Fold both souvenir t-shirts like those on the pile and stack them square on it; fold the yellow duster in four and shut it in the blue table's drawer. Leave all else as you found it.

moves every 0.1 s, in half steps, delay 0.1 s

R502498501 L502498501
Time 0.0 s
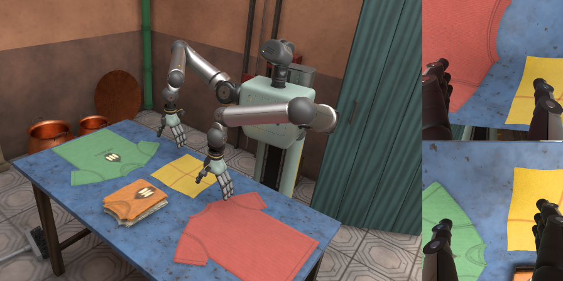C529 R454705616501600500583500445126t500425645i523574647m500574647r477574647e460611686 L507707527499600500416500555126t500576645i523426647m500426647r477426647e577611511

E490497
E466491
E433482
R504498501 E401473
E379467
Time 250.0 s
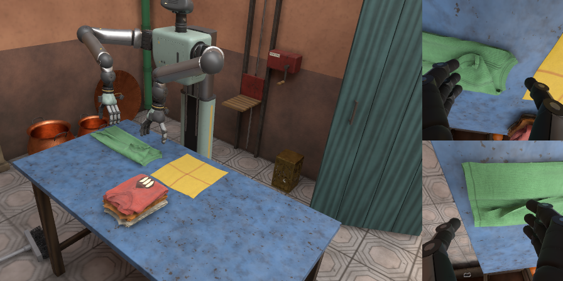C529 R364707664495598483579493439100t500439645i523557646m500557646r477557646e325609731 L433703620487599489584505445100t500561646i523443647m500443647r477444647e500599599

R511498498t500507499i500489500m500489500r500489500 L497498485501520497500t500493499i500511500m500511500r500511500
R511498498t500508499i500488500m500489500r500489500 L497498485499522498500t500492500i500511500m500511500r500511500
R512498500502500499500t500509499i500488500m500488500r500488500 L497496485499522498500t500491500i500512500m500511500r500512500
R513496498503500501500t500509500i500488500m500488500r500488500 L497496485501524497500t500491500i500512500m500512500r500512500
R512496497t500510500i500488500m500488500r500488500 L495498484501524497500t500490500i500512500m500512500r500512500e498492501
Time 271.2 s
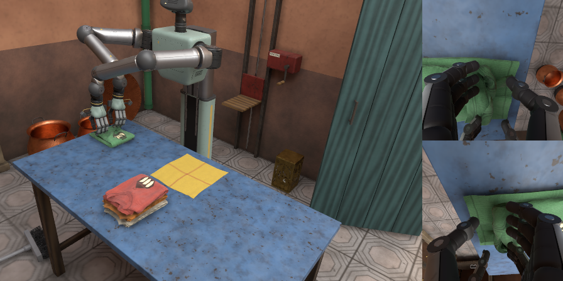C529 R369717674485597482577500437042t500470645i523529646m500529647r477529646e328607722 L352715652491600500423493564042t500530645i523471646m500471647r477471646e425613638

R503480501 L504480499
R503474501 L504474499
R504470502 L503470501
R504468499 L501468502
R504470499 L503468501
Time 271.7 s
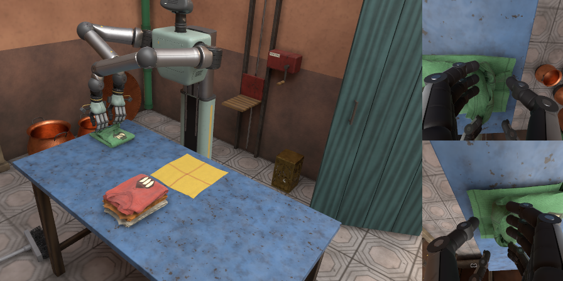C529 R369711674485597482577500437042t500470645i523529646m500529647r477529646e329603723 L352709652491600500423493564042t500530645i523471646m500471647r477471646e426610637

R503480501 L503478501
L503492501
hold
hold
hold
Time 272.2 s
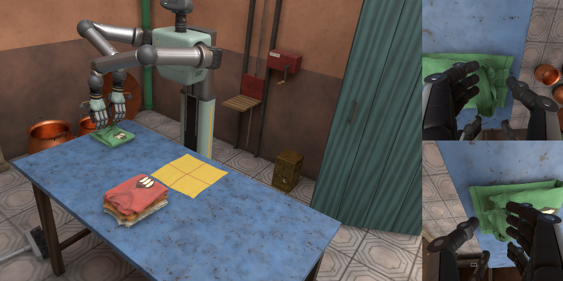C529 R369707674485597482577500436042t500470645i523529646m500529647r477529646e329600724 L352705652491600500423493564042t500530645i523471646m500471647r477471646e427607637

R509498496 L509498496
R518498491 L516498492499500498500
R522498486502500499500 L520498487
R523498485 L522498486502500499500
R525498484503500498500 L522498483502500499500
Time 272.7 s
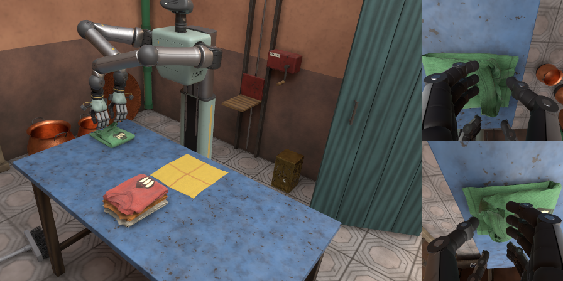C529 R373707672485597482577500436042t500470645i523529646m500529647r477529646e330600721 L354706649492600500423494564042t500530645i523471646m500471647r477471646e428607636

R527500482 L525498484501500497500
R527498480502500499500e516496470 L528500481
R529498479503500498500 L530500480501500497500
R531498478503500498500 L529498479
R532500479503500498500 L529500479501500497500
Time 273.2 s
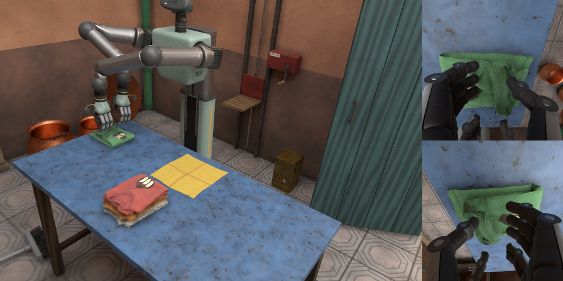C529 R380707666487598485577500436042t500470645i523529646m500529647r477529646e335599712 L361706644494600501423495564042t500530645i523471646m500471647r477471646e432606630

R531500478502500496500 L531500478
R531500478502500496500 L531500478499500498500
R531502478503500498500 L531502478499500498500
R529504479 L529506479
R527508480502500499500 L527508480
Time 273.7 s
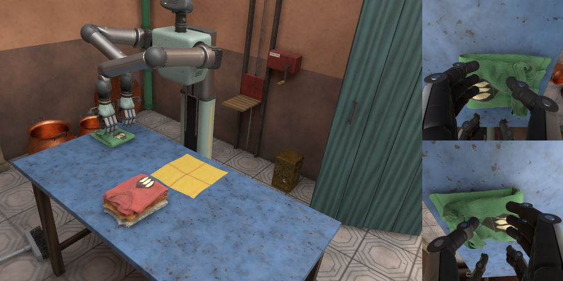C529 R388708660490599488577500436042t500470645i523529646m500529647r477529646e340601704 L369707638496600501423497564042t500530645i523471646m500471647r477471646e438605624

R526510481502500496500 L527510482
R522510483e516508480 L525510484
R519510485502500499500 L522510486
R517510489502500499500 L520508487
R513508491502500499500 L515508490
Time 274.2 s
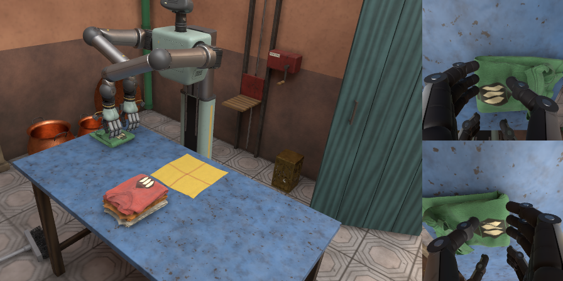C529 R394711655492599490577500436042t500470645i523529646m500529647r477529646e345603698 L375710633496600501423497564042t500530645i523471646m500471647r477471646e443605619

R507502496 L508504495
hold
R501498502
L502498503
hold
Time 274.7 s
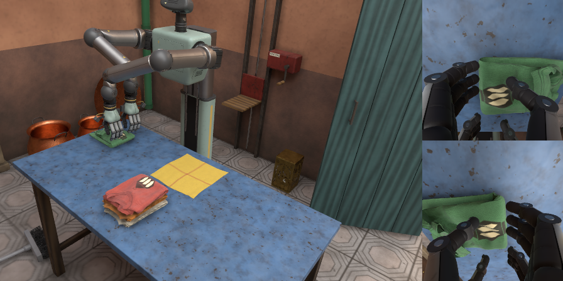C529 R395712654492599491577500436042t500470645i523529646m500529647r477529646e347604696 L376711632496600501423497564042t500530645i523471646m500471647r477471646e445606617

R503502501 L503502501
R504506499 L504504499
R506508501 L506506501
R506508501 L507508503
R507510500 L507512503498500501500
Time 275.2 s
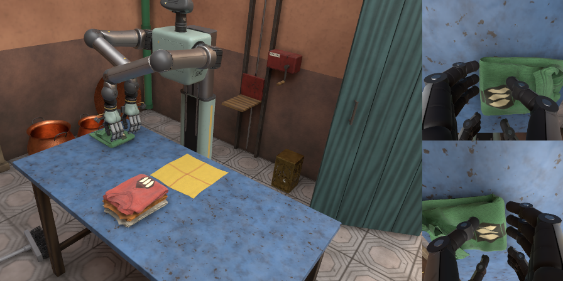C529 R396714654492599490577500436042t500470645i523529646m500529647r477529646e347605696 L377712632496600501423497564042t500530645i523471646m500471647r477471646e445606617

R507512500 L507512503
R506514501 L507512503
R506514501501500502500 L506514501
R503514501 L503514501498500501500
R503516501 L503514501
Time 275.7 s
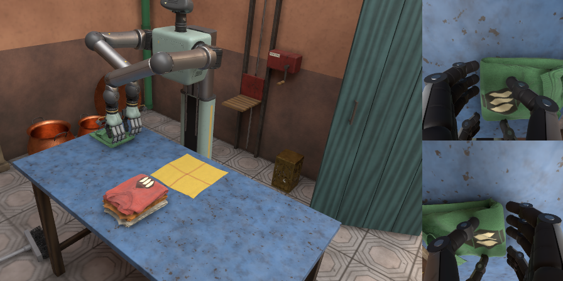C529 R397718654491599491577501436042t500470645i523529646m500529647r477529646e348608694 L378716632496600500423497564042t500530645i523471646m500471647r477471646e445609617

R501516502 L504514502
R501514502 L502514503
R501514502 L501514502
R501514502 L501514502
R501512502 L501514502
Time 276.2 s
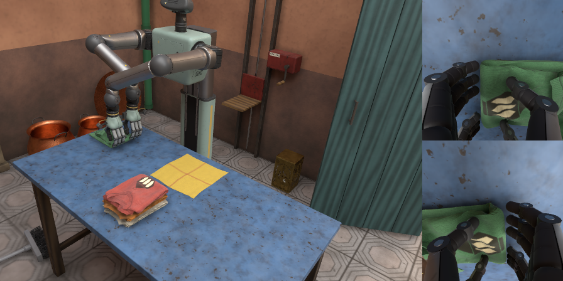C529 R397722654491599491577501436042t500470645i523529646m500529647r477529646e349611693 L378720632495600499423497564042t500530645i523471646m500471647r477471646e445611617

R501512502 L501514502
R501510502 L503510501
R501508502 L503510501
R501508502t500499500 Lt500501501
hold
